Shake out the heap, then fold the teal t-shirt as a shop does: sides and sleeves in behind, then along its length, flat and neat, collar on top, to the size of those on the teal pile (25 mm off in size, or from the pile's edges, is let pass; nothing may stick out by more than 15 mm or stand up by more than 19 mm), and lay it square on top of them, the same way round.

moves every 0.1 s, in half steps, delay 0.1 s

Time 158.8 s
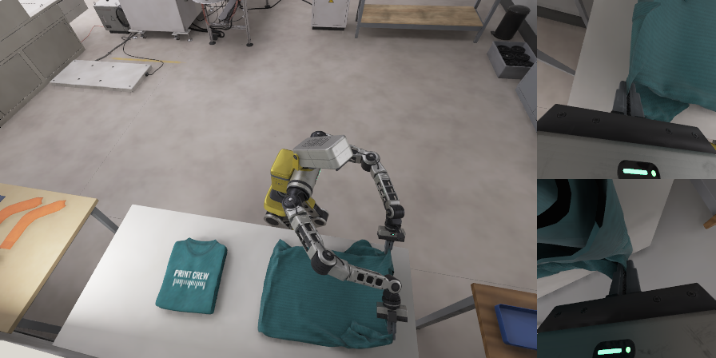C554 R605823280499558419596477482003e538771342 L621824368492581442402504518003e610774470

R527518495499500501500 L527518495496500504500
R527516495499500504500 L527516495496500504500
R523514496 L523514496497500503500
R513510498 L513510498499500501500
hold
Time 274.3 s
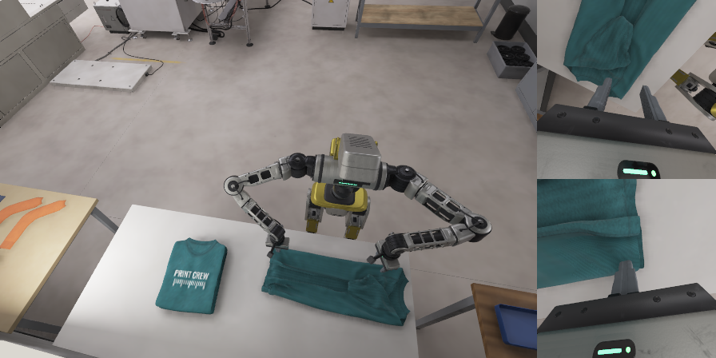C554 R490839381500600500402500519000e444747421 L599795346500600500484500599050e670737359

R493408495
R495426495
R500464498
hold
hold
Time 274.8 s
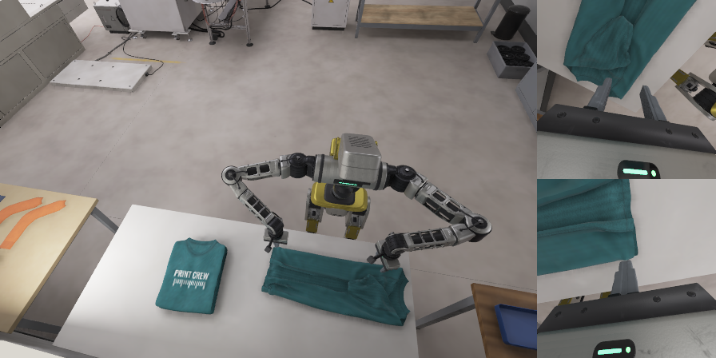C554 R489822380500600500402500519000e442741429 L599795346500600500484500599050e670737359

B499500501
B495500510
B488500526
R500500500 B481499543
R502498500 L504498501 B475499555
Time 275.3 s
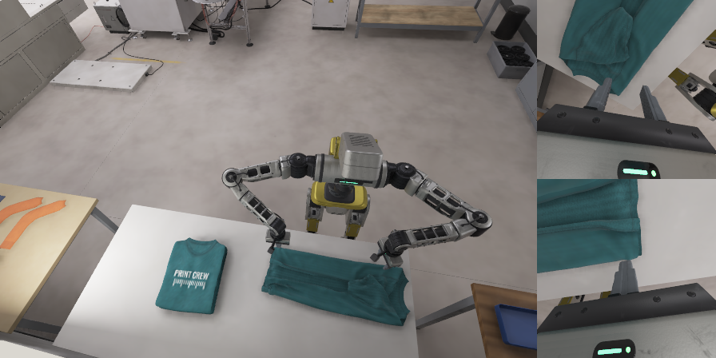C554 R492822379500600500401500513000e443741426 L604795351500600500479500598050e673737365

B471498562
B471498563
R500500500 L500500502 B473499558
B479499547
B486499531
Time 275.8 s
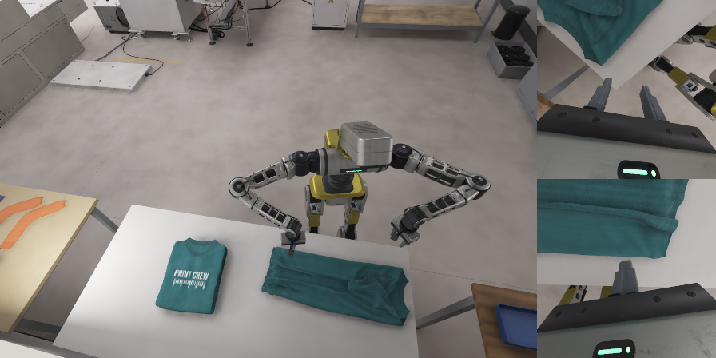C554 R510822378500600500400500491000e450741412 L625795375500600500458500591050e689736403

R498502500 L496500498 B495500513
R496502500 B500500506
L498502496 B501500510
B500500520
L502500502 B500500528
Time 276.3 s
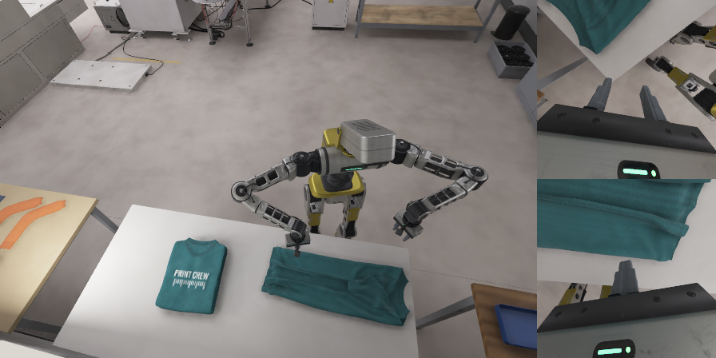C554 R514822376500600500401500485000e453741408 L630795380500600500452500588050e692737415

B500500537
R502500498 B500500544
B500500551
B500500558
B500500564
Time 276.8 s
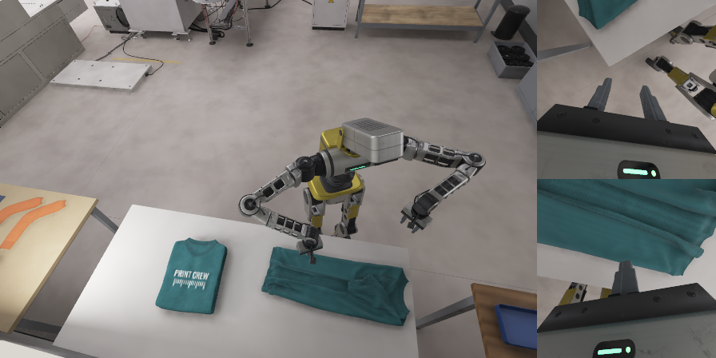C554 R529822368500600500405500470000e463741390 L642795390500600500439500579050e698737433

L502500501 B500500569
B500500573
B500500576
B500500579
B500500581
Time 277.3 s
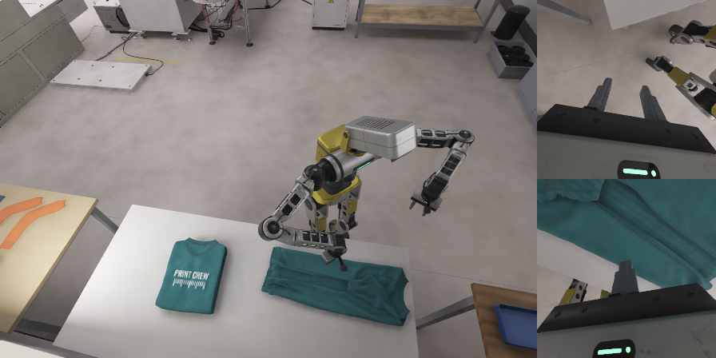C554 R556822359500600500416500445000e485741364 L659795412500600500420500560050e701737467

B500500583
B500500583
B500500582
B500500580
B500500578
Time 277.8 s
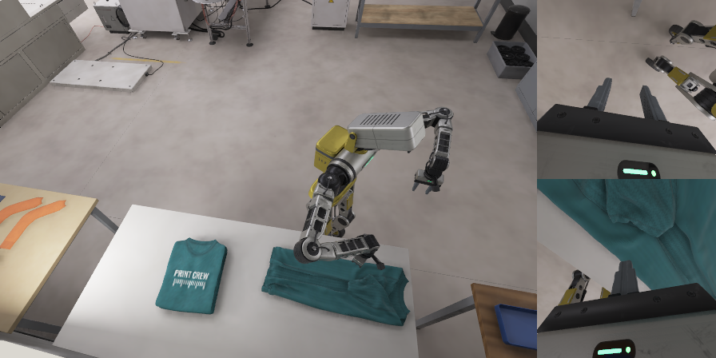C554 R591822359500600500440500420000e526741338 L670795443500600500404500530050e690737513

B500500575
B500500571
B500500566
B500500561
B500500555
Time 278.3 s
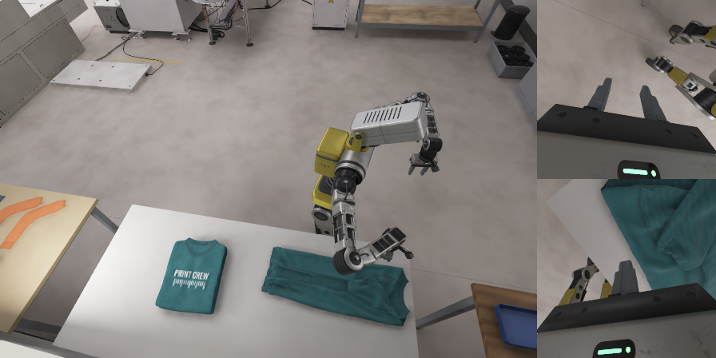C554 R615822366500600500460500408000e554741331 L672795467500600500400500506050e676737537

B500500548
B500501540
L499500498 B500500532
B500500524
B500500516
